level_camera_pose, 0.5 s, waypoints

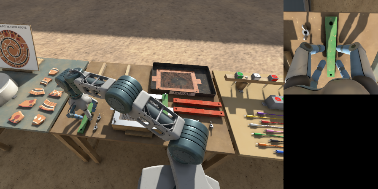R -308 663 420, 0 100 0, -63 0 78, 56, tips 0 -38 158, 37 0 157, 0 37 157, -37 0 157. Base. Head 9 50. Camera 688, 0 77 64, 100 0 0
R423666355500600500437500578056t500500500i500500500m500500500r500500500 B500500500 E500500

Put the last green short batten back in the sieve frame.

R423668355500600500437500578047t500505500i495500500m500495500r504500500
